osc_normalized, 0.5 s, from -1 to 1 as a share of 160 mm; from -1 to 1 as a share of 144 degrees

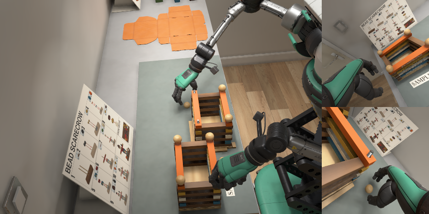R 574 -148 903, 0 1 -100, 91 41 1, 48, tips 15 15 124, 24 79 125, 6 78 125, -10 40 66, -21 39 59. L 490 397 1050, 0 -1 -100, -100 1 0, 44, tips 15 -17 125, 24 -76 125, 6 -77 125, -10 -40 66, -22 -39 59. Base. Camera 624 979 1886, 4 -74 -67, -100 3 -10

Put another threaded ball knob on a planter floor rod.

[0.004, 0.001, -0.176, 0.000, 0.000, 0.000, 0.34, 0.001, 0.030, 0.000, 0.000, -0.047, 0.000, 0.000, -0.048, 0.000, 0.000, 0.000, 0.000, 0.000, 0.000, 0.000, 0.000, 0.000, 0.000, 0.000, 0.000, 0.000, 0.08, 0.000, 0.000, 0.000, 0.000, 0.000, 0.000, 0.000, 0.000, 0.000, 0.000, 0.000, 0.000, 0.000, 0.000, 0.000, 0.000, 0.000, 0.000]
